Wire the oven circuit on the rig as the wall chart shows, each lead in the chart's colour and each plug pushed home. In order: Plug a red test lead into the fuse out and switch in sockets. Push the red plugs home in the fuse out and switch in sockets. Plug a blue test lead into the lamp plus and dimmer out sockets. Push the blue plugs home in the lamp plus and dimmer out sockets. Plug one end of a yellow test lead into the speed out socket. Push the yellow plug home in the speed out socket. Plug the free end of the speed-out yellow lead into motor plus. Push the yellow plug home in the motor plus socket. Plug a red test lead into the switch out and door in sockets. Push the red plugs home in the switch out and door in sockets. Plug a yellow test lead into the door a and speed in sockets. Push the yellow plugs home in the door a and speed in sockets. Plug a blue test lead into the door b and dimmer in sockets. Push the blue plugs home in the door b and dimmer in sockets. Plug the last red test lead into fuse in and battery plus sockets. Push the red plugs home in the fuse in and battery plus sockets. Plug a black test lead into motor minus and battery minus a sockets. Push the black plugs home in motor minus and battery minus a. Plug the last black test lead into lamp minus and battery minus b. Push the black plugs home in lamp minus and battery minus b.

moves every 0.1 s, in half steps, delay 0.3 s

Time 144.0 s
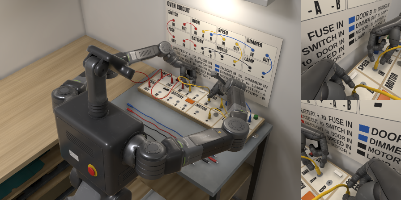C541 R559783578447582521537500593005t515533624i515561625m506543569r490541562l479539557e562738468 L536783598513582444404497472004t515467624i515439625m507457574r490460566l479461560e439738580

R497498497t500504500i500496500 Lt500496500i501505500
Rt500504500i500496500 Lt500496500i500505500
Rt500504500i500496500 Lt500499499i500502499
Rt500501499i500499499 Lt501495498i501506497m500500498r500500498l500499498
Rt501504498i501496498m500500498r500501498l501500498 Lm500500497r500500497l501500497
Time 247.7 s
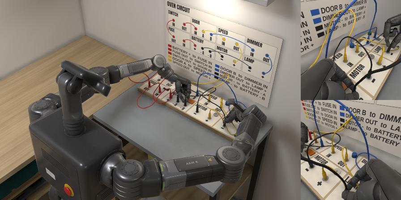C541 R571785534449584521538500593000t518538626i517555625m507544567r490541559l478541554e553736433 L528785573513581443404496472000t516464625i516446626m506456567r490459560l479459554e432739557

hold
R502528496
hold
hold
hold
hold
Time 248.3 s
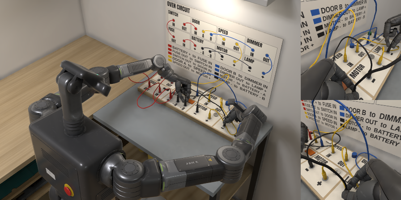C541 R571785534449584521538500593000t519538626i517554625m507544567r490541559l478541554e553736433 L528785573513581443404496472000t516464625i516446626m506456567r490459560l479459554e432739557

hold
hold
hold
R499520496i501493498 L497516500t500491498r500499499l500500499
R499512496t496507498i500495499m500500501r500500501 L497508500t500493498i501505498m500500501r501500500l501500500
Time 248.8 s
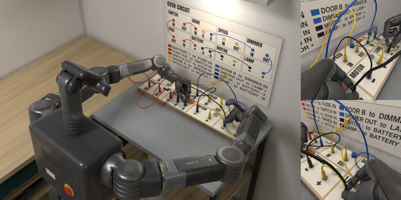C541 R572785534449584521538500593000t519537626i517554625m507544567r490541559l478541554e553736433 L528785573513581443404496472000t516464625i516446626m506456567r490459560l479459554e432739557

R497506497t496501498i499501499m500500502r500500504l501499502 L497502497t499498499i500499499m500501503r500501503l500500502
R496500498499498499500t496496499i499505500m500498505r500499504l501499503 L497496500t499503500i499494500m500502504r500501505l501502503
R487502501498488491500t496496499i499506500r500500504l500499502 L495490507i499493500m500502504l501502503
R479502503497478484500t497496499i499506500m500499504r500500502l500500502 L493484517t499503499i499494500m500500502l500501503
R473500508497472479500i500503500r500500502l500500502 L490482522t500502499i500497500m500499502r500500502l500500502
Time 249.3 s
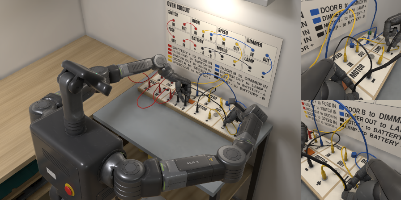C541 R572785534449584519537501593000t518536625i516555625m507544568r490541562l479540555e553735433 L528785573512581443404495472000t516464625i516445625m506457569r490459561l479460555e432739557

R474504507497472479500t500499500i500501500m500501502r500500502e493490528 L489484523t500501500i500499500m500499502
R480510505496482487500l500500502 L492490512l500500501
R491516502 Lm500499502r500500501
R497520500 Lt500499500m500499501
R499520499t500501500
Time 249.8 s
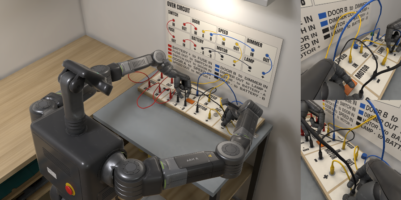C541 R567787535459591508518500598005t515532624i516561625m507543574r490541566l478539558e552734436 L527782578512581443404494472005t515468624i516439625m506457573r490460565l479461559e433737557

hold
R499504499
R504500499i500499500m499501500
R510500496
R514500495
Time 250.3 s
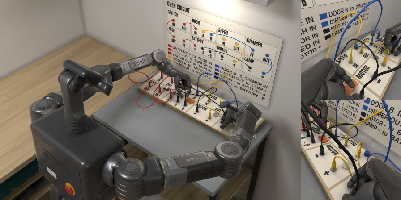C541 R567791535460591507518500598005t515533624i516561625m507543574r490541566l478539560e552736438 L527782578512581443404494472004t515467625i516439625m506456574r490460566l478461559e434737556

R517500495 Lt499500499
R517500495
R516500494i499500500
R513500496 L497498500
R511498498t499499500
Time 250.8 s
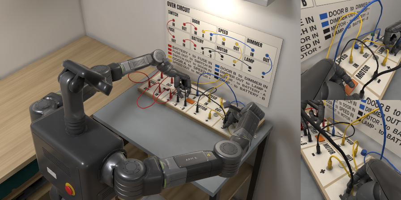C541 R571791534460591507517500598004t515533624i516560625m506544574r490541566l478539560e551736439 L527782578512581443404494472004t515467624i516439625m506456574r490460566l478461559e434737556

R506494497
R503488497 Lt500500501
R499478499
R496472498501502501500i499501500
R490474498504512510500
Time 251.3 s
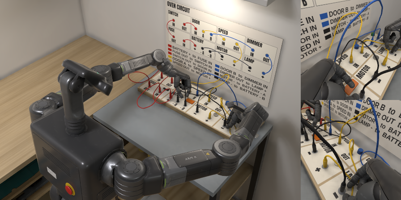C541 R574790534459591507517500598005t515533624i515561626m506544574r490541566l478539560e550737441 L527782578512581443404494472004t515467624i516439625m506456574r490460566l478461559e434737556

R487480498506522519500
R483484499506528524500
R485486498506526524500i500499500
R489490499506518516500e505498482
Re502496496
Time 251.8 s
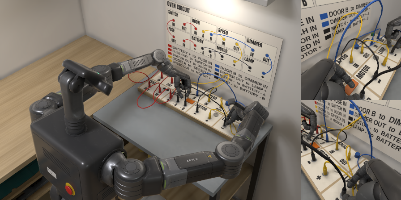C541 R572785534453587514528499596005t515532624i515561626m506544574r490541566l478539560e552735437 L527782578512581443404494472005t515467625i516439625m506456574r490460566l478461559e434737556

Lt499499500
Ri500501500
hold
hold
Rt500503500i500497500 Lt500500499
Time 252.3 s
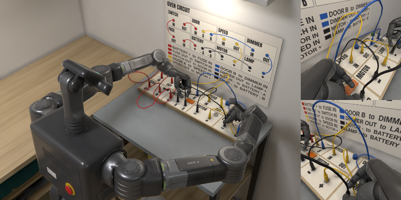C541 R571783534447582522538500593005t515532624i516560626m506544574r490541566l478539560e553735432 L527782578512581443404494472004t515467625i516439625m506456574r490460566l478461559e435736556

R497498497t500505500i500495500
Ri500495500 Lt500501499
Rt500505500i501495500
Rt500503500i500498500
Rt500505498i501494498r500500499l501500499
Rt500506498i501492498m501500497r500500497l501500498
Rl501500497 Lt500500501
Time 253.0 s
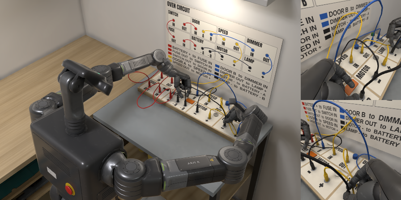C541 R571784534447582522537500593000t515537625i516556626m506544574r490541566l478539560e553735431 L527782578512581443404494472004t515467624i516439625m506456574r490460566l478461559e435736556

Ri501493498m500500497r500500497
Rt501507498m500500497r500500497l500500498
Rm500500497l500500498 Lt499500500
Ri501493498m500500497r500501498 Lt499500500
Rr500501498l500501498
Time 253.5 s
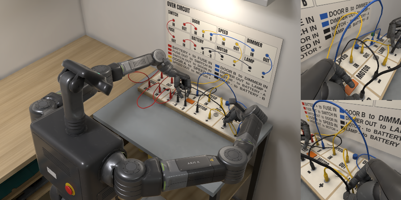C541 R571783534447582522537500593000t515537625i516554626m506544571r490541563l479540557e553735431 L527782578512581443404494472005t515468624i516439625m506456574r490460566l478461559e435736556

R497500500
R497504500
R497510500
R499514499
R499516499
R499520499497500500500
R497524497
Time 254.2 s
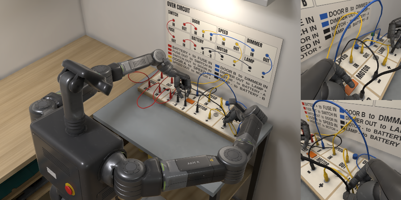C541 R571784534447582522538499593000t516537625i516554626m506544567r490541559l478541554e553735432 L527782578512581443404494472005t515467625i516439625m506456574r490460566l478461559e435736556

R499526496
R497528494
hold
R497520494
hold
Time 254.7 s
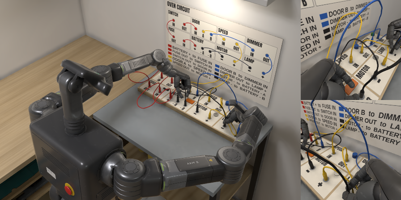C541 R571786534447582522538499593000t517536625i516554626m506544567r490541559l478541554e553737433 L527782578512581443404494472005t515467625i516439625m506456574r490460566l478461559e435737555

hold
hold
hold
hold
Rt498508498m500500499
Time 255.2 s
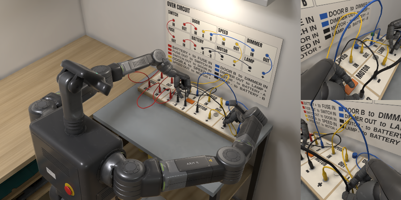C541 R571786534447581523538499593000t517536625i516554626m506544567r490541559l478541554e553737433 L527782578512581443404494472004t515467625i516439625m506456574r490460566l478461559e435737555

R497516494t498507498i501495498m500500499
R497512497t498502499i500500499m500500503r500500502l501499502
R497506497t498498499i499506499m500500506r500499505l501498503 Lt500499500
R500496497t498497500i499507500m500500507r500500504l501498503
R507486493t497497500i499507500m500499504r500501503l500499503 L497498497
R513474488i499505500m500500502r500500502 L492494494
R506466473t499499500 L480484483t500501499
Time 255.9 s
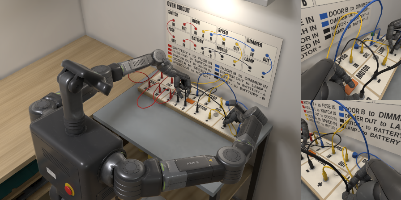C541 R571786534447582522538500593000t517535624i516555625m506544570r490541562l479539556e553737433 L527782578512581443404494472004t515467625i516439625m506456574r490460566l478461559e435737555

R492460459r500499501l500501501 L466474468
R471452443i500500501 L450460453t500501500
R453450435i500499500e512466414 L439454441e401472540
R444446429i500498500e506464411 L428448438e402464534
R443444427e501466414 L420446443e402464526
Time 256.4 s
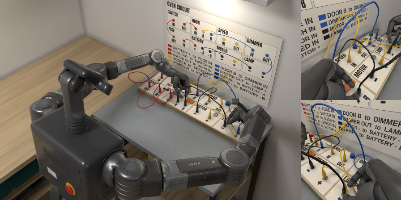C541 R573780530447582522538500593006t515533624i515563625m506544574r490541565l479539559e554734427 L524780575512581443404494472004t515467624i516439625m506456574r490460566l478461559e426736561

R447444432 L412446458e406470517
R451446436 L405446469e403472509
R459450443 L402448486
R467454449 L399452502
R481462455 L400464523
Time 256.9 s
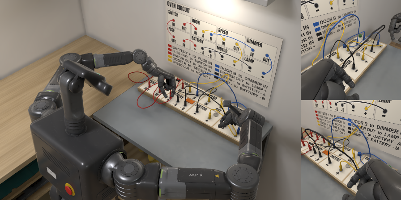C541 R560767512447582522538500592005t515532624i515561625m506544574r490540566l479539559e556725404 L506767562512582444404495472005t515467624i516439625m506456574r490460566l478461559e399728569

R492470461 L401470540
R499476469 L407476551
R503478473 L411478553e438496485
R501484477 L428484543e454494488
R501490483 L449488530
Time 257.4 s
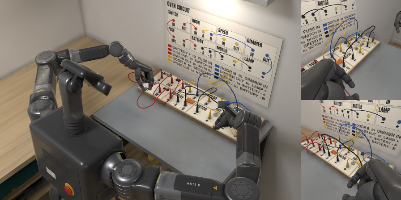C541 R553757499447582522538500593005t515532624i515561625m506544574r490540566l479539559e553722390 L481757564512582443404495472005t515467624i516439625m506456574r490460566l478461559e376724568

R500494492 L474494516
R502496496
hold
hold
hold
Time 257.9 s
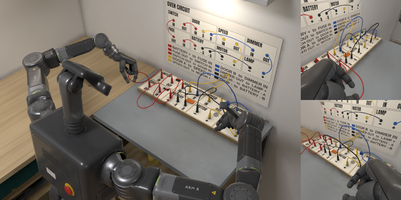C541 R554753494447582521538500593005t515532624i515561625m506544574r490540566l479539559e551722386 L465754574512581443404495472005t515467624i516439625m506456574r490460566l478461559e365724565

hold
hold
hold
hold
hold
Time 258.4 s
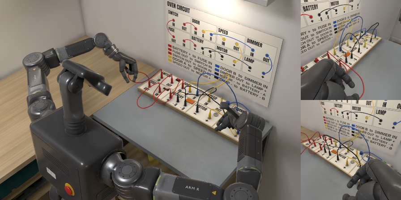C541 R554753494447582521538500593005t515532624i515561625m506544574r490540566l479539559e551722386 L465754574512581443404494472005t515467624i516439625m506456574r490460566l478461559e365724565

hold
hold
hold
hold
hold
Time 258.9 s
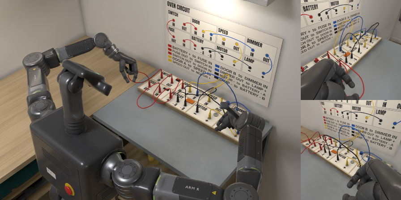C541 R554753494447582521538500593005t515532624i515561625m506544574r490540566l479539559e551722386 L465754574512581443404494472005t515467624i516439625m506456574r490460566l478461559e365724565

done
